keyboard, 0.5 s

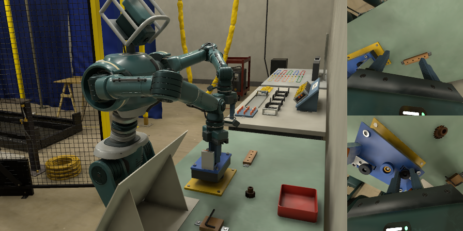R 144 495 1129, 0 100 0, 44 0 -90, 26. L 223 422 1414, 0 100 0, 87 0 50, 80. Base. Camera 1434, -1 27 96, 100 3 0

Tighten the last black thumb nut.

R> e63 x25
